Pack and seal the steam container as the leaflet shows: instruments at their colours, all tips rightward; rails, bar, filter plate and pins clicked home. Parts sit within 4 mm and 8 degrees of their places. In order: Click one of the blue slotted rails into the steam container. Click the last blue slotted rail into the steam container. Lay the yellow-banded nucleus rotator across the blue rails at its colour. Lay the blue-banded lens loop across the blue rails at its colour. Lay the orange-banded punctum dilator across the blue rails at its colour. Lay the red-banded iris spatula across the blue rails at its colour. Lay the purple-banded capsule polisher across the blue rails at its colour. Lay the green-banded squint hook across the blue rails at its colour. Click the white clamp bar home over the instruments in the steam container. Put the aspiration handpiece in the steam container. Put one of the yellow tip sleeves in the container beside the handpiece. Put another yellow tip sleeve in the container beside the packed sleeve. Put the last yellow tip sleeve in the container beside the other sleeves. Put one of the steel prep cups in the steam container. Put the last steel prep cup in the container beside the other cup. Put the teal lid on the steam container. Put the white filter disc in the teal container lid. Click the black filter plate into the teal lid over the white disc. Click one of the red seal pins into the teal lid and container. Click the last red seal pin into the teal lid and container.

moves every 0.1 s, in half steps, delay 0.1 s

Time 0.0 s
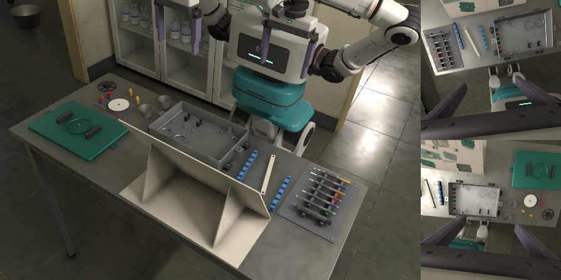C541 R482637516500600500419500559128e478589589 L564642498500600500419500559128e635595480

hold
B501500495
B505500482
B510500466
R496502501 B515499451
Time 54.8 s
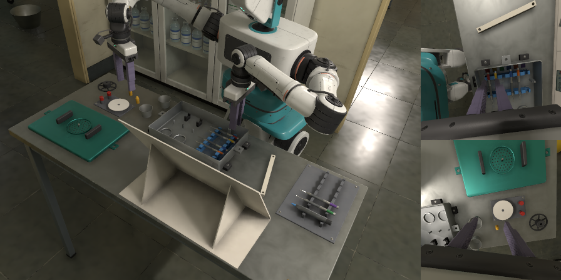C541 R434686532500600500437500577070e444621607 L534696492499600500445500416021e586639437

L577490423e627512500
L579498420
L579500420
L579502422
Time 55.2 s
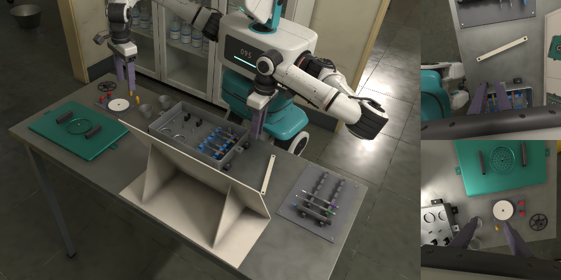C541 R434686532500600500437500577070e444622607 L551692474499600500445500416021e614642437

L579502420
L579500420
L579502420
L577502421
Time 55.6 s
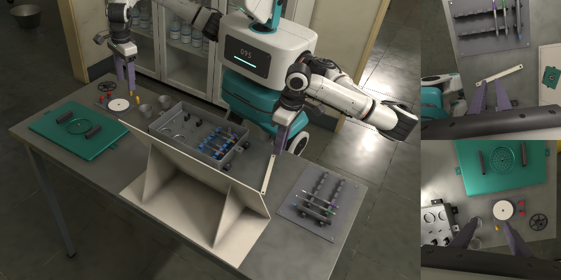C541 R434686532500600500437500577070e444621607 L567692457499600501445500416021e638649445

L579504420
L579508420
L577518423
L571538429
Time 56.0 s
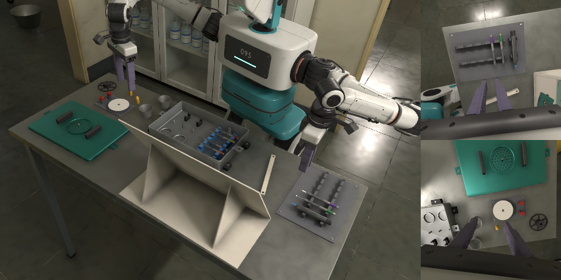C541 R434686532500600500437500577070e444621607 L584693440499600501445500416021e653652456

L559554439
L538554459
L518546482
L505528494
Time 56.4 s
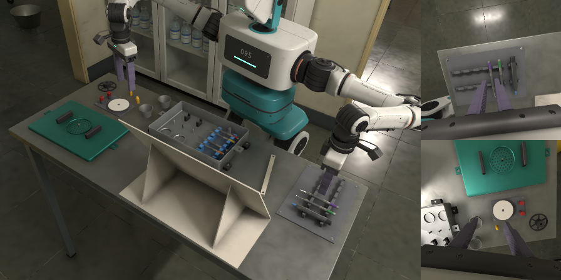C541 R434686532500600500437500577070e444621607 L596703427500600501445500416021e660653463

hold
hold
hold
L500512500
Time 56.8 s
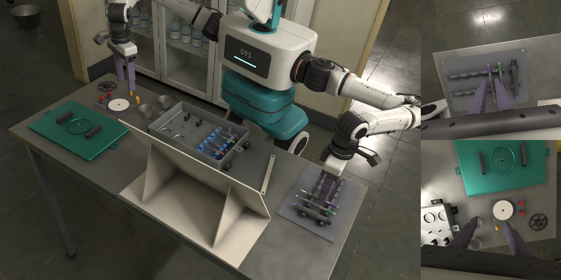C541 R434686532500600500437500577070e444621607 L597706426500600500445500416021e661653464

L499524498
L499526498
L500522500500500500480
L500514500
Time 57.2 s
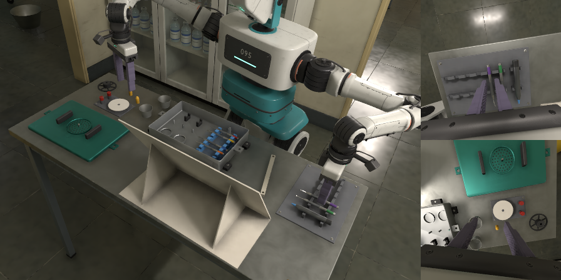C541 R434686532500600500437500577070e444621607 L597711426500600500445500416021e661653464

L500508500
hold
hold
hold
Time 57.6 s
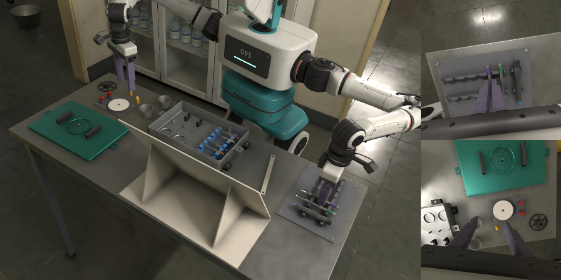C541 R434686532500600500437500577070e444621607 L597712426500600500445500416007e661653464

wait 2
L498480501
L493460504
L477438513
L455424524
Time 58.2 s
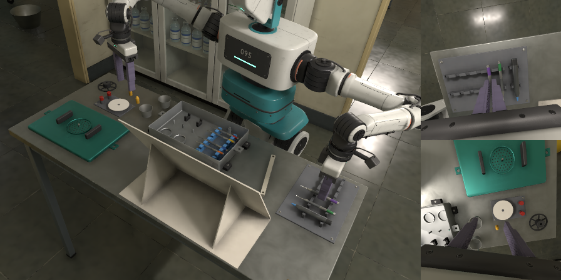C541 R434686532500600500437500577070e444621607 L596706427500600500446500416007e661653464

L433436534
L416456542
Re500498500 L408476548e433486443
L404490549e430482448
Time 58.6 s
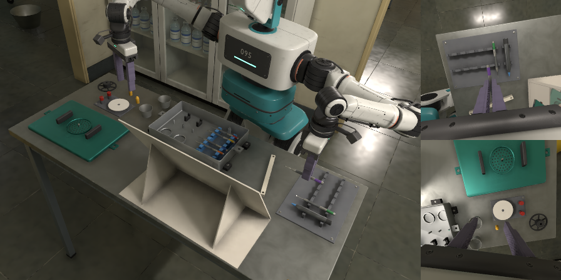C541 R434686532500600500437500577070e444621607 L580694435500600500445500416007e651652453

L404496549
L405500551
L405500551
L404500549
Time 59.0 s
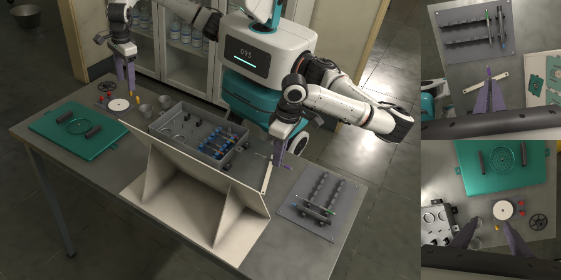C541 R434686532500600500437500577070e444621607 L559693447501600500445500416007e633648442

L402500550e402480473
L402500550e398480480
L404500549
L404504549
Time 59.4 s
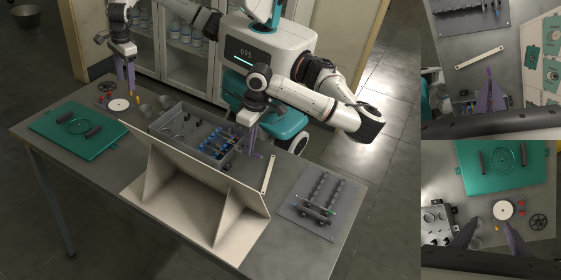C541 R434685532500600500437500577070e444621607 L538693458501600500445500416007e609645436

L406512549
L408522548
L417542543
L431558535
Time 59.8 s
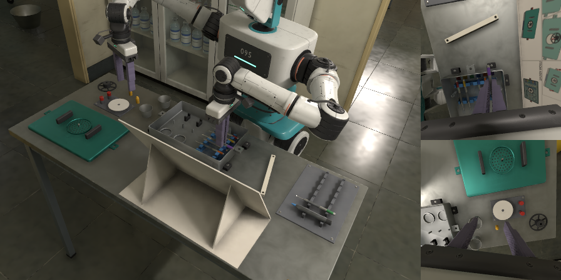C541 R434686532500600500437500577070e444621607 L515698471501600500445501416007e581645438

L460558520
L483544507
L496524499
hold
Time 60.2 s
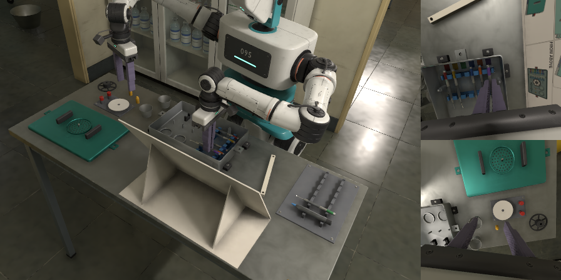C541 R434686532500600500437500577070e444621607 L510707474500600500445500416007e576649439

hold
hold
L502508499
L502516499
L502520499
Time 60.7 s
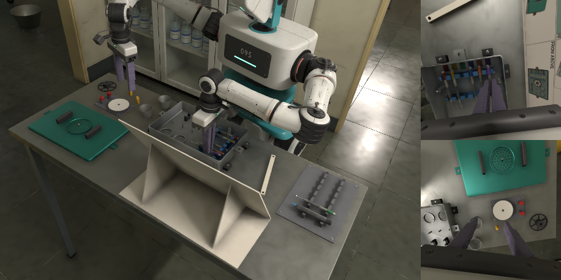C541 R434686532500600500437500577070e444621607 L510708473500600500445500416007e576649439

L500518500
hold
L500502500
hold
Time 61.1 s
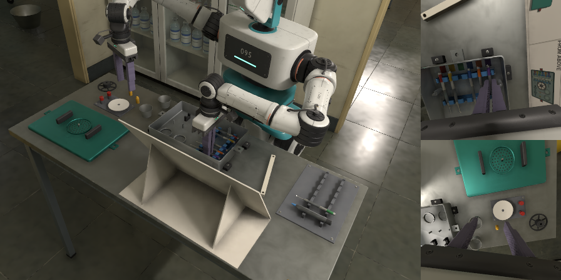C541 R434686532500600500437500577070e444621607 L510712473500600500445500416007e576651439

hold
L500500500500500500510
L500500500500500500506
hold
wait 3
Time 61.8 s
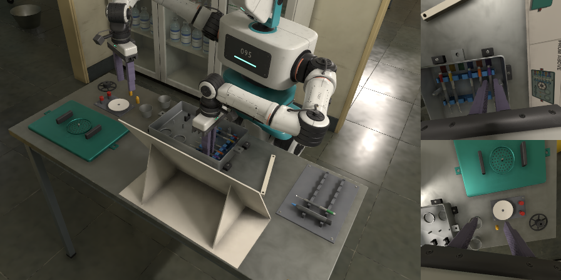C541 R434686532500600500437500577070e444621607 L510712473500600500445500416013e576651439

L502490499e504488499
L502472499
L512448492500500500508
L528426481
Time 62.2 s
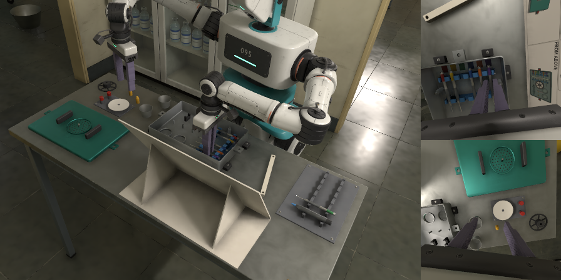C541 R434686532500600500437500577070e444621607 L510709473500600500445500416013e576649439

L550422471
L569438459
L583460448
L590480444
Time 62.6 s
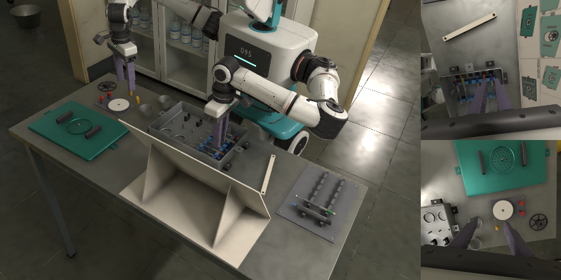C541 R434686532500600500437500577070e444621607 L520694467500600500445500416021e587643436

L594492443
L594498443
L593500441
L591500442
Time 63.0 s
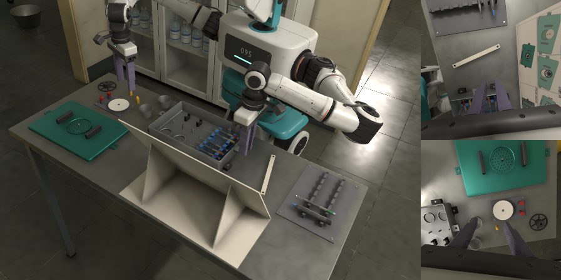C541 R434686532500600500437500577070e444621607 L540691454499600500445500416021e611645436

L594500443
L594500443
L593502441
L591502442
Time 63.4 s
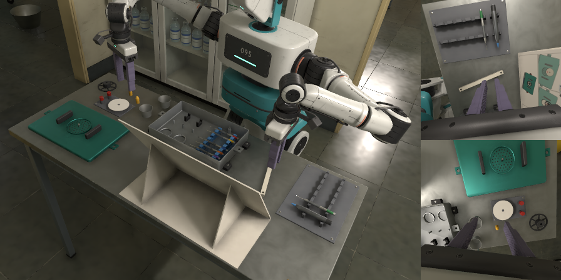C541 R434686532500600500437500577070e444621607 L561691441499600500445500416021e632648442

L592506444
L592514444
L585532448
L574552453
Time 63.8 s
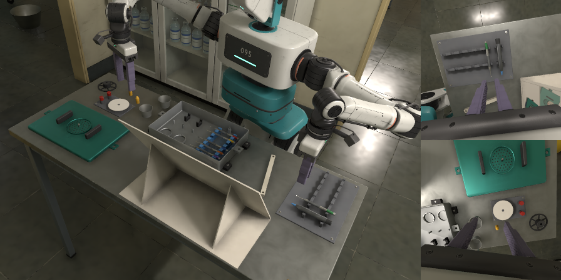C541 R434686532500600500437500577070e444621607 L581692428499600500445500416021e648651451

L552560466e532512530
L526552484e520510517
L509534495e511504507
L502514499e505500503
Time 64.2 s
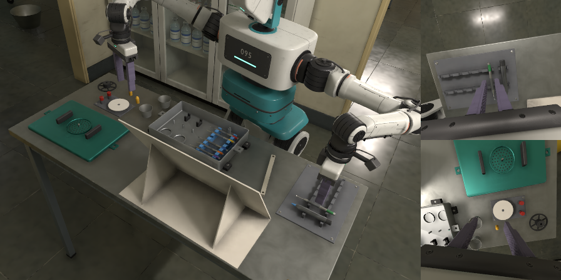C541 R434686532500600500437500577070e444621607 L593704420500600501445500416021e656653458

Le502500499
hold
hold
L498512501
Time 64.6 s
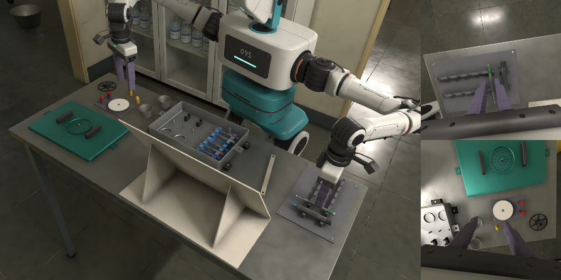C541 R434686532500600500437500577070e444621607 L593706420500600500445500416021e656653458

L498524501
L500526500
L500522500500500500480
L499514498
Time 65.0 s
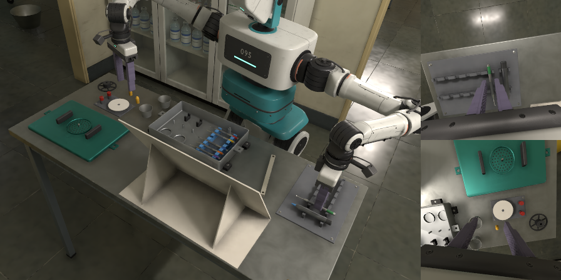C541 R434686532500600500437500577070e444621607 L593710420500600500445500416021e656653459

L499506498
L500502500
hold
hold
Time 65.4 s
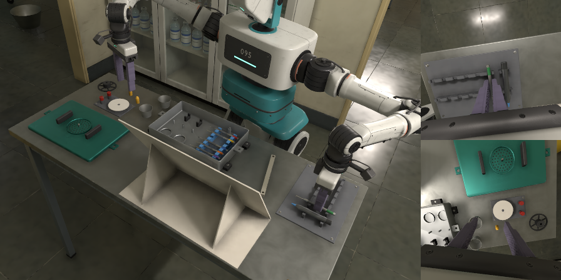C541 R434686532500600500437500577070e444621607 L593712420500600500445500416007e656653459

hold
hold
L499482502
L493460506
L478436519
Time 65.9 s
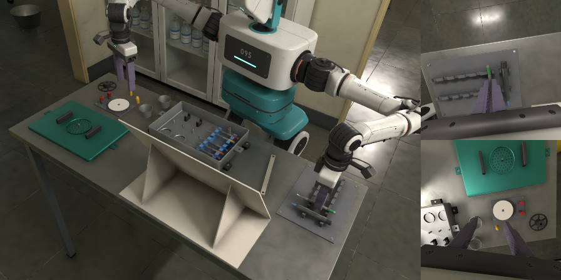C541 R434686532500600500437500577070e444621607 L593709420500600500445500416007e656653459

L462424534
L444436550
L431456564
L423476571e451488462
